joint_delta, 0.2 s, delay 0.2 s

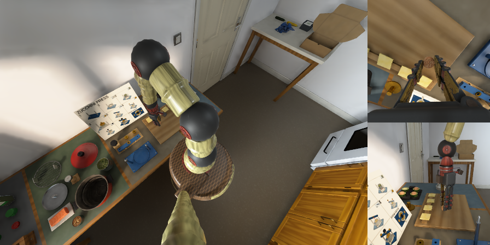R joints 8 14 46 102 1 17 -34, 465 -54 81, 0 0 -100, -43 90 0, 33. Torso joints 375. Base. Camera 17 146 986, 29 -33 -90, -75 -66 0

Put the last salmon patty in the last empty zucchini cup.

R577570454401496576427498 B500500500
